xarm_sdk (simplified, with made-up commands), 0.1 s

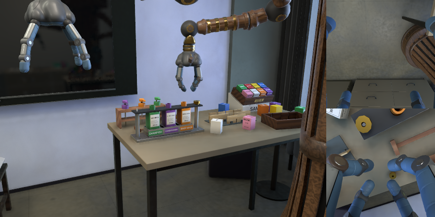R 512 -426 196, 0 0 -100, 95 -30 0, 42, tips 0 -31 178, 31 0 179, 0 31 179, -31 0 178. L 651 265 360, 0 0 -100, 13 -99 0, 195, tips 0 110 179, 110 0 179, 0 -110 179, -110 0 179. Base. Camera -4 834 418, 45 -86 -24, -89 -46 0
right.set_servo_cartesian([511.8, -426.2, 195.5, -179.7, 0.0, 72.7])
right.set_gripper_position(184)
right.move_thumb(0.0, -30.8, 178.5)
right.move_index(30.7, 0.3, 178.6)
right.move_middle(0.2, 31.1, 179.2)
right.move_ring(-30.9, 0.1, 178.4)
left.set_servo_cartesian([651.3, 264.7, 359.5, 180.0, -0.1, 7.4])
left.set_gripper_position(850)
left.move_thumb(0.0, 109.7, 178.9)
left.move_index(109.8, 0.0, 178.8)
left.move_middle(0.0, -109.8, 178.8)
left.move_ring(-109.8, 0.0, 178.8)
base.move(0.0, 0.0, 0.0)

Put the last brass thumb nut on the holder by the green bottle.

right.set_servo_cartesian([549.5, -460.0, 200.2, -180.1, -0.2, 78.2])
right.set_gripper_position(183)
right.move_thumb(0.0, -30.3, 178.5)
right.move_index(30.2, 0.1, 178.1)
right.move_middle(0.0, 30.8, 178.5)
right.move_ring(-31.2, -0.4, 178.4)
left.set_servo_cartesian([651.0, 264.9, 359.6, 179.8, -0.1, 7.4])
